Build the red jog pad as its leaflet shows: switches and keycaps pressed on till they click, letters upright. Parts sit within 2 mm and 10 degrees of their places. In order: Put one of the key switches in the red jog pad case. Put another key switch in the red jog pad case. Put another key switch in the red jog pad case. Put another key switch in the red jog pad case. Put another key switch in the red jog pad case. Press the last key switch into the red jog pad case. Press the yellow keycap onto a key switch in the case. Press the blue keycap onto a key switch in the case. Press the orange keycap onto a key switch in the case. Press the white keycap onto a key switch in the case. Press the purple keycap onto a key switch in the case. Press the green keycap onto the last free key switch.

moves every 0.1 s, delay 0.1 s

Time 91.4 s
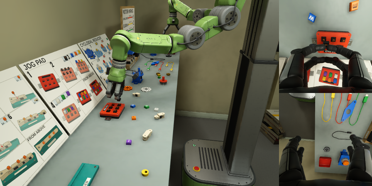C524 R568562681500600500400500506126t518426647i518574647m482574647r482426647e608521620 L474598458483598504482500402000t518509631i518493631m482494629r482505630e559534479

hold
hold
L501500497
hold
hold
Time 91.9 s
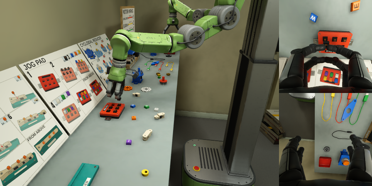C524 R568562681500600500400500506126t518426647i518574647m482574647r482426647e608520619 L474598459483598503482500402000t518509631i518493631m482494629r482505630e559534479

hold
L496500503
L490502504
L486504504i499513493
L485507504
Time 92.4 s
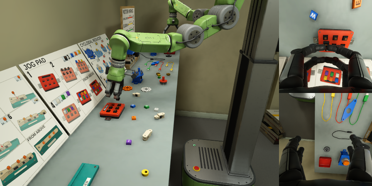C524 R568562682500600500400500506126t518426647i518574647m482574647r482426647e608520619 L472598460483598503482500402000t518509631i518493631m482494629r482505630e557533479

L488508504
L492508503
L497508502
L499507500
L502506499
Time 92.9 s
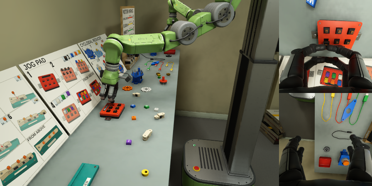C524 R567562682500600500400500506126t518426647i518574647m482574647r482426647e608520619 L466603462483599503482500402000t518509631i518493632m482494629r482505630e551530479

L501503499
hold
hold
hold
hold
Li499513492
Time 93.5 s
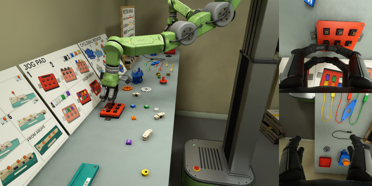C524 R568562682500600500400500506126t518426647i518574647m482574647r482426647e608520619 L466605462483598503482500402000t518509631i518493632m482494629r482505630e550530479

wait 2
L501500500
L502500501
L502501501
L501501500i499513491
L501501499
L501501499
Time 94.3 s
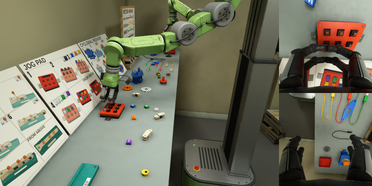C524 R568562682500600500400500506126t518426647i518574647m482574647r482426647e608520619 L466605462483598503482500402000t518509631i518493632m482494629r482505630e550531479

L502502500
hold
L501502500
hold
hold
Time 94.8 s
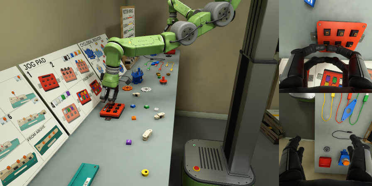C524 R568562682500600500400500506126t518426647i518574647m482574647r482426647e608521619 L466606462483598503482500402000t518509630i518493632m482494629r482505630e550530479

Li499514491
hold
hold
L502504499i499514491
L502507499i499514491
L502510499t501492496i499515491
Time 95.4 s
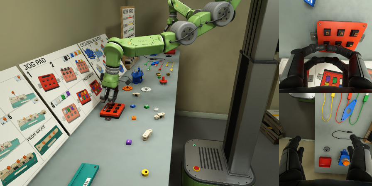C524 R568562682500600500400500506126t518426647i518574647m482574647r482426647e608520619 L466606462483598503482500402000t518509630i518492632m482494629r482505630e550530479

L502512500i499515491
L502514500i499515491
L503515500
hold
hold
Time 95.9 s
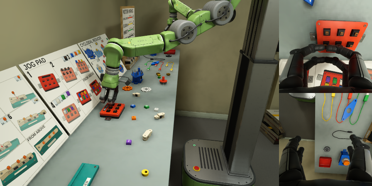C524 R568563682500600500400500506126t518426647i518574647m482574647r482426647e608521619 L465607462483598502482499402001t519508628i518491630m482494629r482505630e549529478

hold
L503517500
L503521500
L504521500
hold
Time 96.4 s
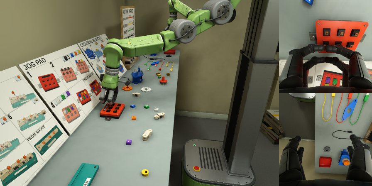C524 R568563682500600500400500506126t518426647i518574647m482574647r482426647e608521619 L465607462483598502482499402001t519507626i518490629m482494629r482505630e548529478

hold
hold
L504520500
hold
hold
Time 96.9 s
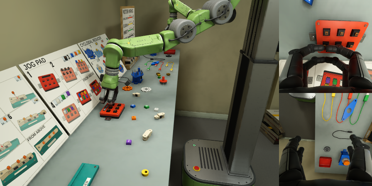C524 R568563682500600500400500506126t518426647i518574647m482574647r482426647e608521619 L465607462483599502482499402001t519507626i518490629m482494629r482505630e548529478

L504509500
L504500500t500495500i500513496m500508495r500492495
L503500500t500498499i500504498m500503498r500497498
L503501500t500500498i500499499m500499500r500501500
Lt500501498i500498498r500501500
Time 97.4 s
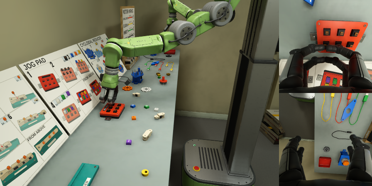C524 R567563682500600500400500506126t518426647i518574647m482574647r482426647e608521619 L465607462484599503482500402001t519508628i518491630m482493630r482505630e549530479

Lt500502499i500497499m500498500r500502500
Lt500503500i500496500m500498500r500502500
Lt500503501m500495500r500505500
Lt500503502i500498501m500495500r500507500
Lt500503503
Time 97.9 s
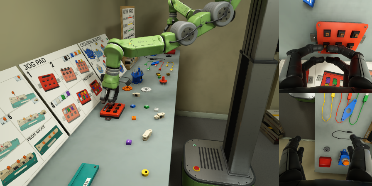C524 R568562682500600500400500506126t518426647i518574647m482574647r482426647e608520619 L466607462483598503482500402008t519511626i518487629m482489630r482509630e550531479

Li500499501
L502499500t500503503
L501497500t500503503
L501495499
L500493499
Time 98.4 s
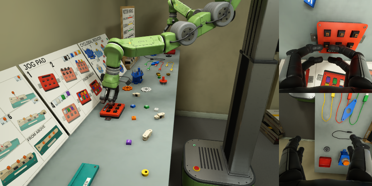C524 R568562682500600500400500506126t518426647i518574647m482574647r482426647e608520619 L466606462483598503482500402012t519514630i518486630m482486630r482514630e550531479

L501493500m500499500
L501494500
hold
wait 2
Lt500495500i500504500m500504500r500495500
hold
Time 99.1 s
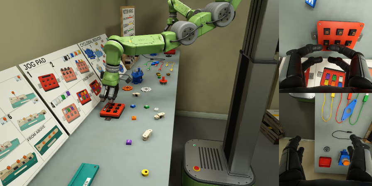C524 R568562682500600500400500506126t518426647i518574647m482574647r482426647e608520619 L466604462483598503482500402013t519515630i518486630m482486630r482514630e551530479

Li500504500
Lt500496500i500504500m500504500r500495500
Li500504500m500504500r500495500
Lt500497500i500504500m500504500r500495500
Lt500496500i500504500m500504500
